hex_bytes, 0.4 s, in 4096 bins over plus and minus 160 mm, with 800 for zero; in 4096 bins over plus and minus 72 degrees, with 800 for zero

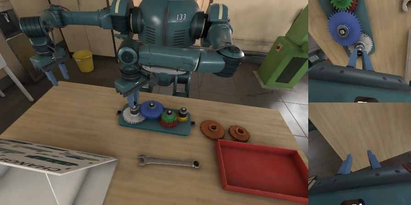R -387 382 525, 0 100 1, -40 1 -92, 46. L -68 410 424, 0 100 1, -67 1 -74, 16. Base. Camera 502, 2 69 72, 100 -3 0

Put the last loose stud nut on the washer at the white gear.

8008008008008008009537FF800836800800800EB0800800800
